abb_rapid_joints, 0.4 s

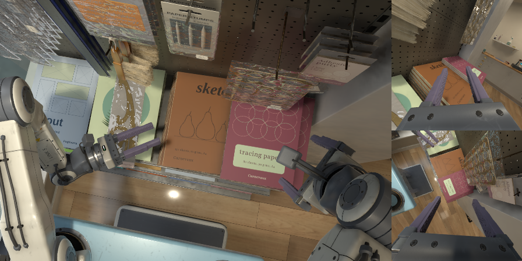R joints 23 -15 102 12 80 91, 568 -251 574, 27 11 -96, 89 -42 20, 80. L joints 21 66 143 105 91 0, 608 58 236, 56 -82 -12, -70 -54 46, 46. Torso joints 908. Camera 487 -83 1212, 15 3 -99, 19 -98 0
T_ROB_R: MoveAbsJ [22.5,-14.7,102.4,11.9,80.2,90.7], vmax, fine, tool0;
T_ROB_R: g_MoveTo 80.0;
T_ROB_L: MoveAbsJ [20.8,65.6,143.1,105.0,90.6,-0.2], vmax, fine, tool0;
T_ROB_L: g_MoveTo 45.5;
Set_torso [908.0];

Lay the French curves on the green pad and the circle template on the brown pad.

T_ROB_R: MoveAbsJ [22.6,-14.7,102.4,12.0,80.2,90.6], vmax, fine, tool0;
T_ROB_L: MoveAbsJ [-0.1,66.5,137.7,117.5,107.7,-8.3], vmax, fine, tool0;
T_ROB_L: g_MoveTo 48.5;
